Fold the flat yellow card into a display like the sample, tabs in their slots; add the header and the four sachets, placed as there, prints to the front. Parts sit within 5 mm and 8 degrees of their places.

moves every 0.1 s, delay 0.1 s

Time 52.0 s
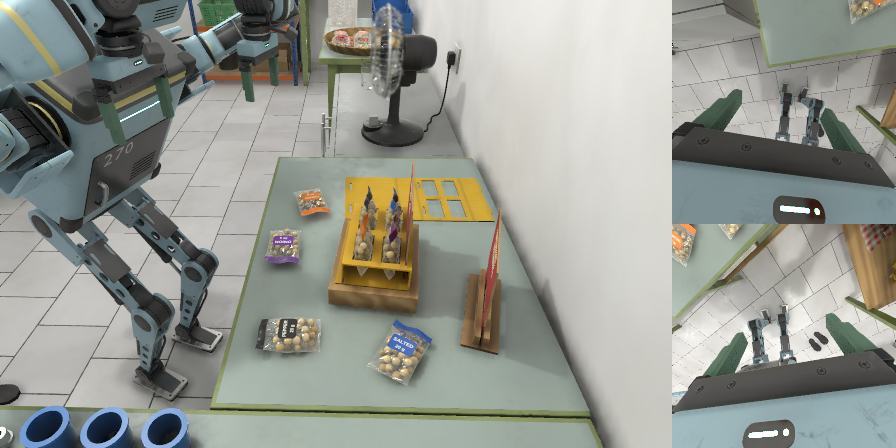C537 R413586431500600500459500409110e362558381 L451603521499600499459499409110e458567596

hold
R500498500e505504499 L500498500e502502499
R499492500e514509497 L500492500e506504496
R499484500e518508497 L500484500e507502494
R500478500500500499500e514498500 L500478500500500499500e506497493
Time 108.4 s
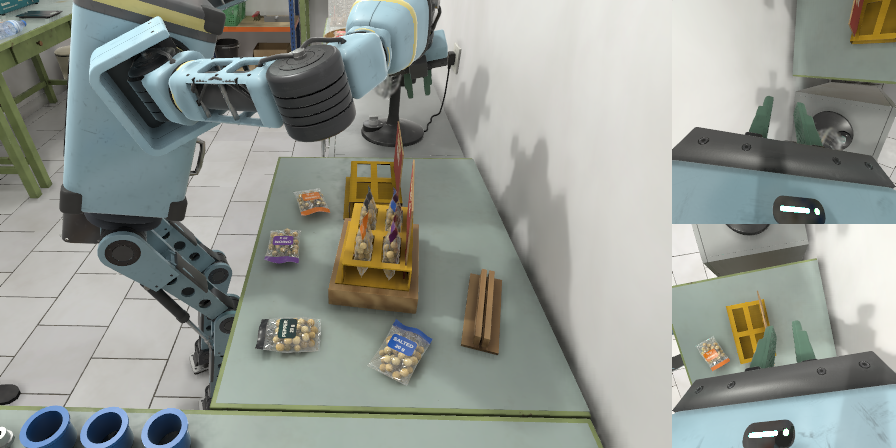C537 R541587474522587543598479493024e489553386 L543560532556579477423561522030e452545585

R499500500
hold
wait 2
B499500496
B498499485
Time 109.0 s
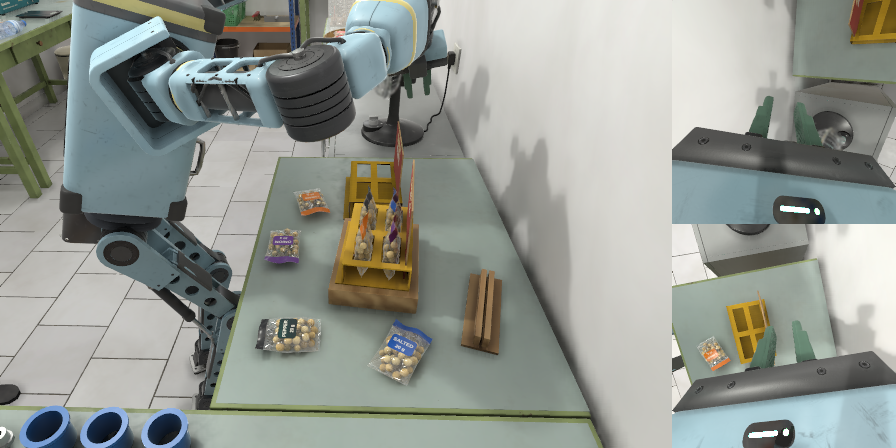C537 R541587474522587543598479493024e489553386 L543560532556579477423561522030e452545585

R500500500 B496497469
B494495453
B492494442
B491493434
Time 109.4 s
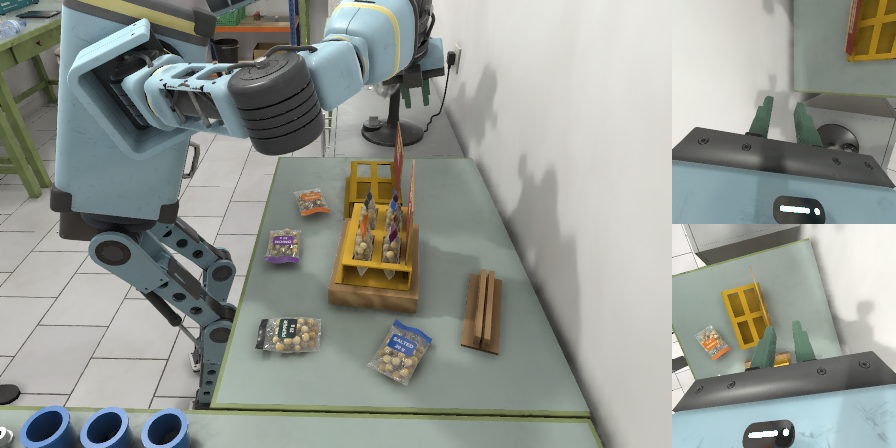C537 R537587456526588541596479482024e479553377 L545560514553579471426561530030e459545577

B490493431
B490494432
B491494438
B493495447
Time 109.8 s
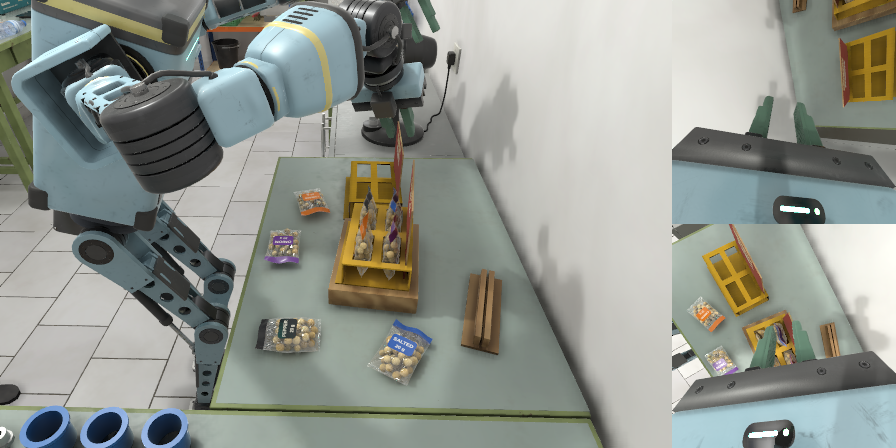C537 R524587423534587535591479463024e451553357 L543560477546579461434560544030e472545558

B495496460
B497498475
hold
hold
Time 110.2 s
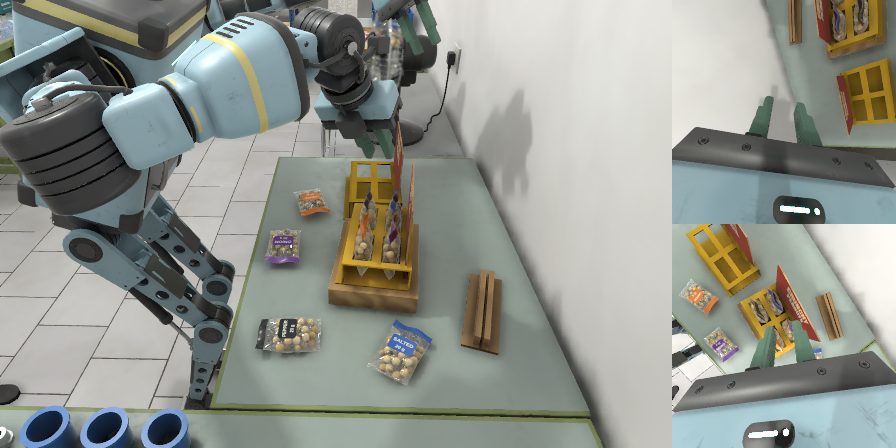C537 R514587407538587531586479454024e432553348 L539560459542579456439560551030e478545544

hold
L500500500
hold
hold
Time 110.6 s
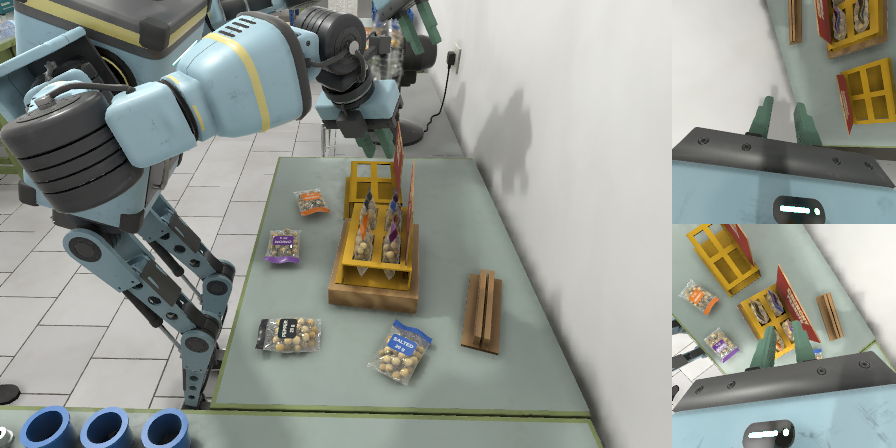C537 R515587408537587531587479454024e432553348 L540560460542579456439561551030e478545545

hold
hold
R502502491498501503540
R504506480495502507540
R507514467492503511540
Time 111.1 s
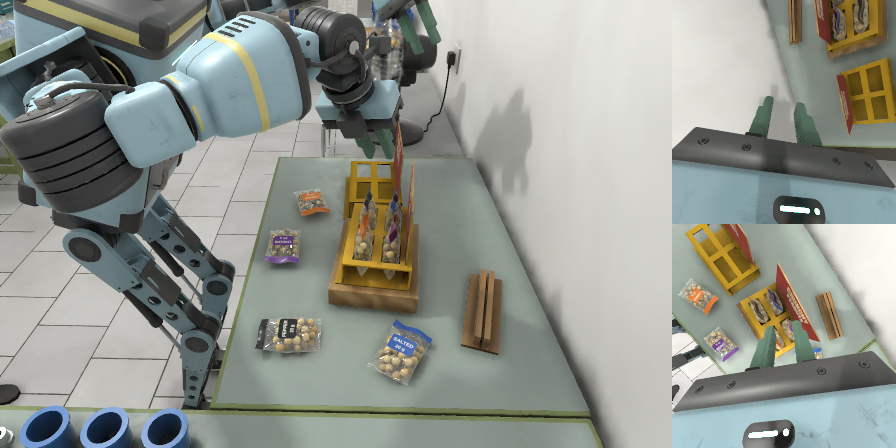C537 R515587405535589529587481454036e433553348 L540560460542579456439561551030e478545545

R510521457490503513540
R512529452490504513530
R512535453490504512500e513503508
R510542456491503511500e513505508
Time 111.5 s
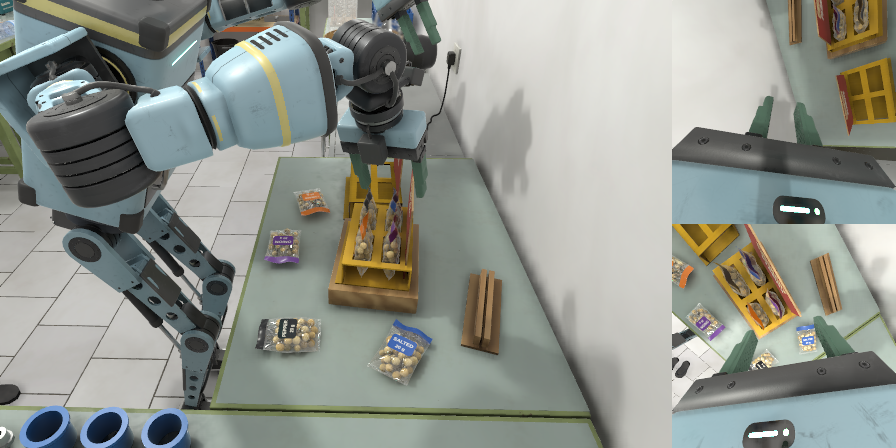C537 R520597387519597515587491451088e439554352 L540560460542579456439561551030e478545545

R509545461491503509500
R508550465492503508500
R508551471493502507500
R505553476493502507500
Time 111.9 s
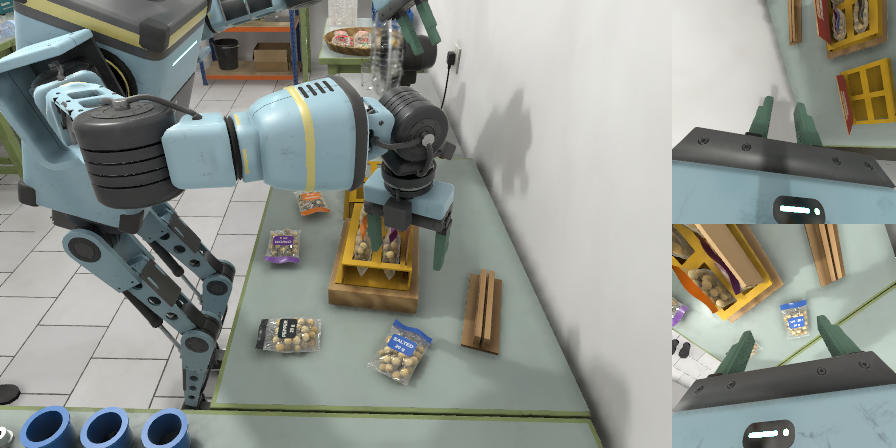C537 R523617370505600503586497449088e446560356 L540560460542579456439561551030e478545545

R504549481494502506500e517516513
R503538487496502504500
R502525493497501502500
R500512497498500501500
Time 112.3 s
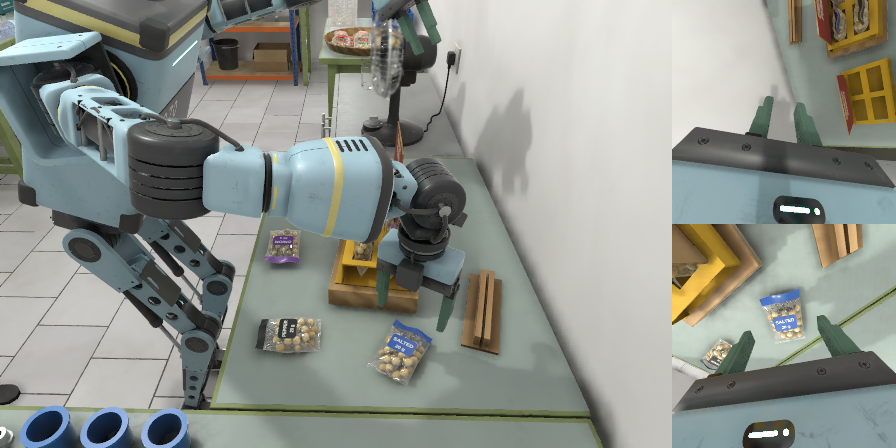C537 R525635363497600496585500447088e451565360 L540560460542579456439561551030e478545545

hold
hold
hold
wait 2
R501500500
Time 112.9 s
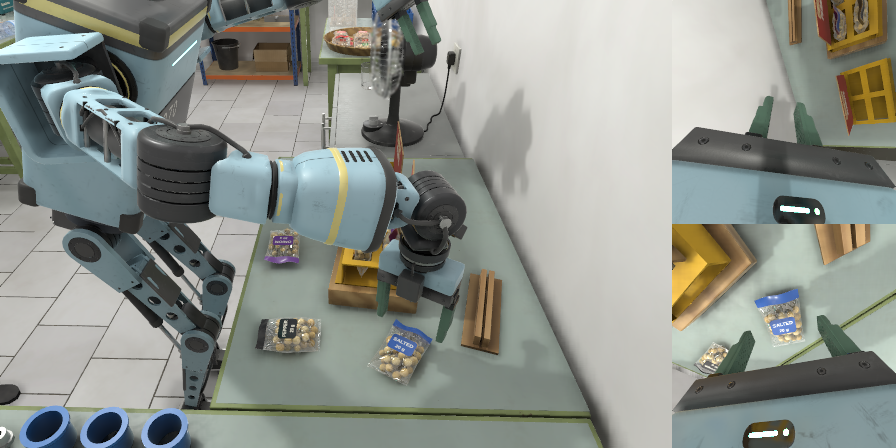C537 R525638363496600494585500447088e452566361 L540560460542579456439561551030e478545545

hold
hold
hold
R500505501
R500511502
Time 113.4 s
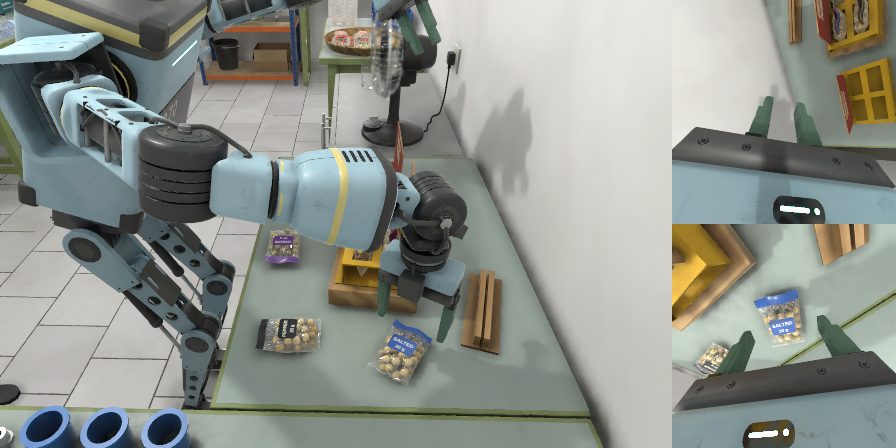C537 R525638363496600494585500447088e452566361 L540560460542579456439561551030e478545545

R499519502
R499525502
R499528501500501500500
R499526500
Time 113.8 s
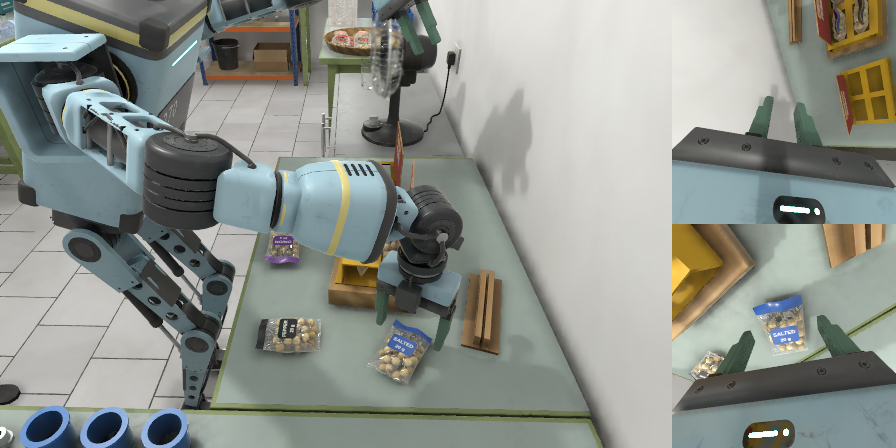C537 R525647364496600494585500447088e453572362 L540560460542579456439561551030e478545545

R499519499500500500500
R500511499
R500505499
hold
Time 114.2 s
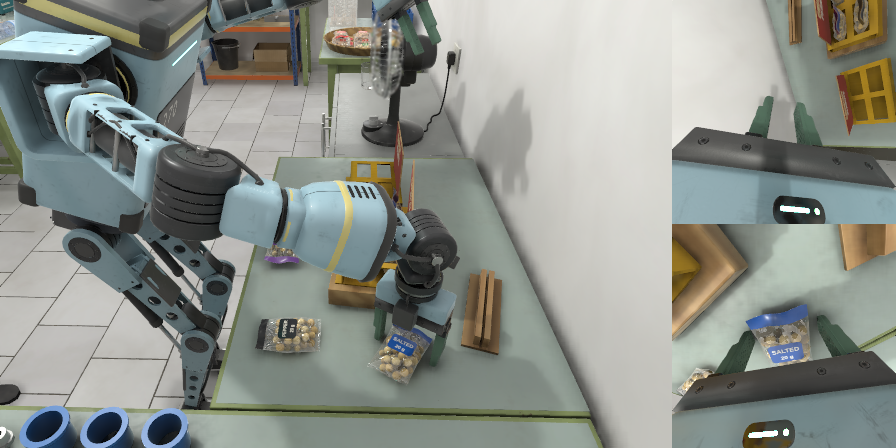C537 R525654363496600494584500446088e454574363 L540560460542579456439561551030e478545545

hold
hold
R500502500500500500460
R500502500500500500460
R500502500500500500463
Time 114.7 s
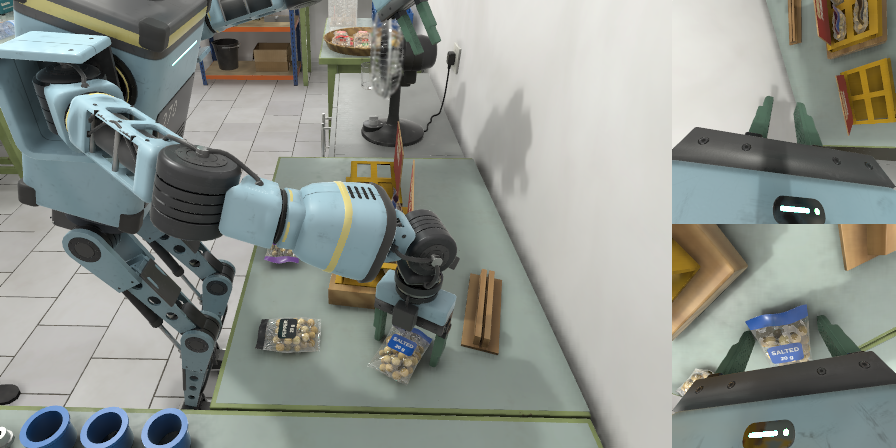C537 R525654363496600494584500446076e454574363 L540560460542579456439561551030e478545545

hold
hold
hold
hold
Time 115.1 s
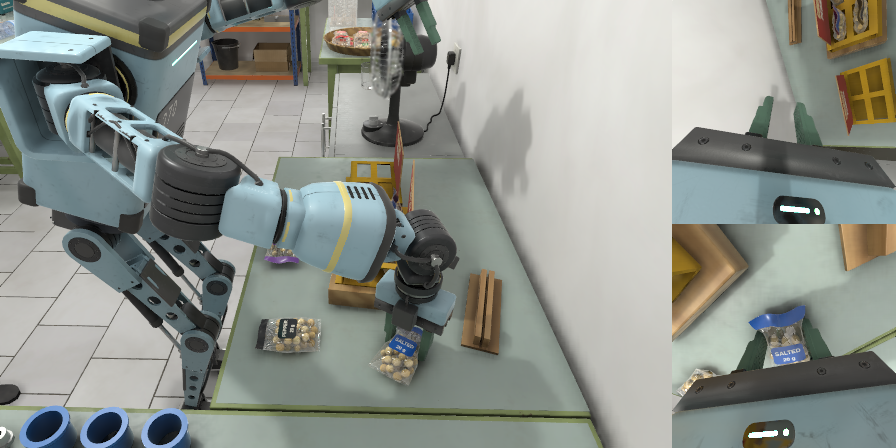C537 R525654363496600495584500446047e454574363 L540560460542579456439561551030e478545545

hold
R500496500
R500491500e499492499
R500484500500496500500e498489497
R498483500501489500500e496490495
R494488498501477500500
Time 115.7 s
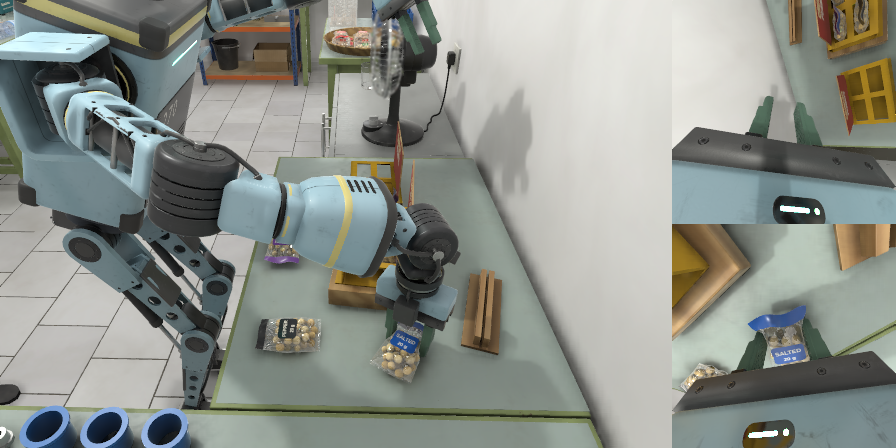C537 R525650363497600494585500448047e453572362 L540560460542579456439561551030e478545545

R492493497502467500500
R490498497502458501500
R490500498502454500500e488498489
R489501498501452500500e487497489
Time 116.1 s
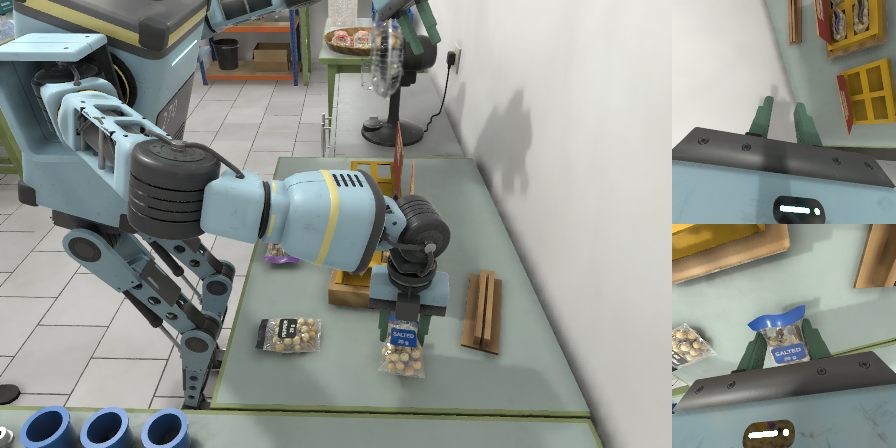C537 R521647363498600496600501491047e449570358 L540560460542579456439561551030e478545545

R489500498501451499500e486498489
R489499498501451499500e486499489
R489499498500451499500e487499490
R489500498499451499500
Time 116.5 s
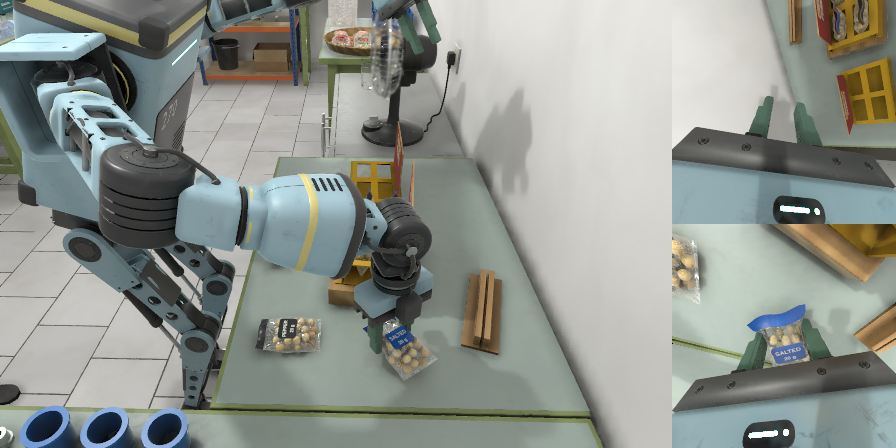C537 R516647362502600498575500567047e441569352 L540560460542579456439561551030e478545545

R491498499499453498500
R491503499499458498500
R493507499499466498500
R495513499499479499500
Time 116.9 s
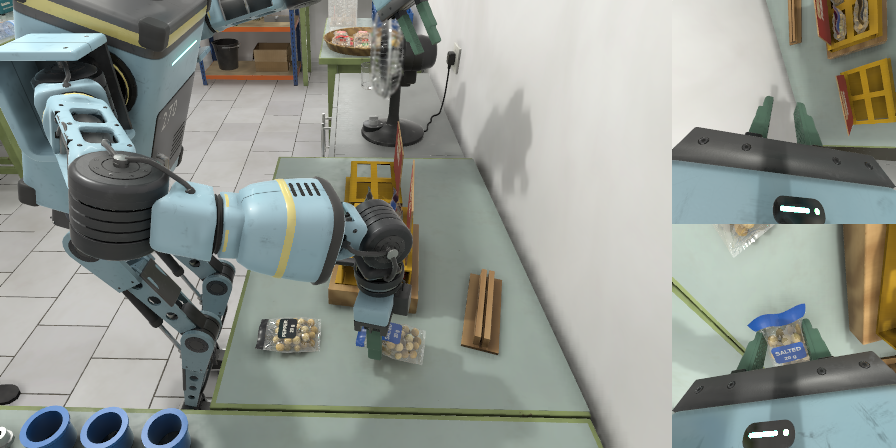C537 R512647361506600499518500598047e436570348 L540560460542579456439561551030e478545545

R497516500500490500500
R499513500500496500500
R500507500
R500503501
